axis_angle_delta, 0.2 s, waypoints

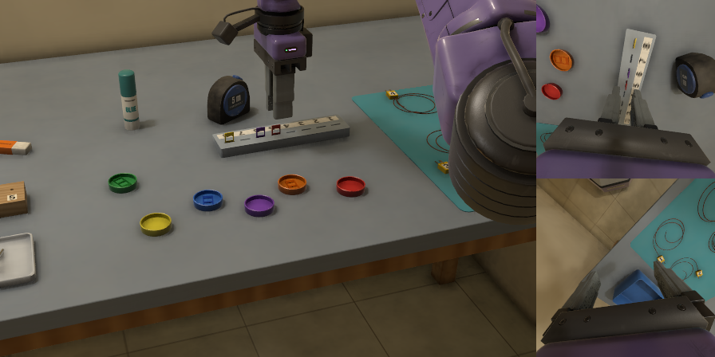R 587 16 140, 0 0 -100, 0 100 0, 94. L 524 555 64, 0 -1 -100, 82 57 0, 22. Camera -418 294 537, 82 24 -52, 28 -96 0

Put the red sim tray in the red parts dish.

right position: 0.0 0.0 0.0
left position: 0.0 0.0 -1.3; rotation: -0.48 0.83 -0.28 0.1; gripper: 1.4
